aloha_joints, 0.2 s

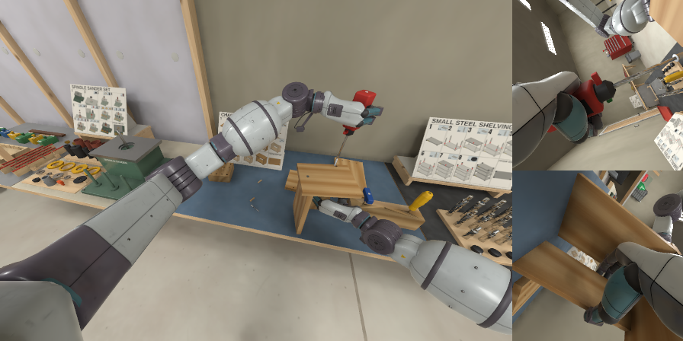R joints 62 59 -68 109 -114 -14 82, 744 -151 923, 98 18 1, -18 98 -1, 73, tips 21 9 153, 30 103 155, 6 103 155. L joints 89 17 -53 82 -50 50 37, 789 -229 1231, 50 -86 -6, 86 50 -11, 0, tips 13 -55 141, 27 -38 131, 8 -43 97. Torso joints 473. Base. Head 13 41. Camera 202 18 1443, 74 17 -65, 22 -98 0
[1.545, 0.290, -0.919, 1.424, -0.867, 0.867, 0.639, 0.00, 0.013, -0.055, 0.141, 0.027, -0.038, 0.131, 0.008, -0.043, 0.097, 1.085, 1.027, -1.190, 1.901, -1.996, -0.239, 1.431, 0.62, 0.021, 0.009, 0.153, 0.030, 0.103, 0.155, 0.006, 0.103, 0.155, 0.473, 0.000, 0.000, 0.000, 0.222, 0.714]

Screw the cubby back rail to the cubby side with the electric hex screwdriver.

[1.537, 0.288, -0.913, 1.424, -0.864, 0.867, 0.626, 0.00, 0.018, -0.076, 0.132, 0.027, -0.035, 0.128, 0.009, -0.039, 0.093, 1.080, 1.026, -1.183, 1.904, -1.991, -0.232, 1.421, 0.49, 0.022, 0.052, 0.146, 0.029, 0.075, 0.151, 0.007, 0.088, 0.152, 0.473, 0.000, 0.000, 0.000, 0.222, 0.714]
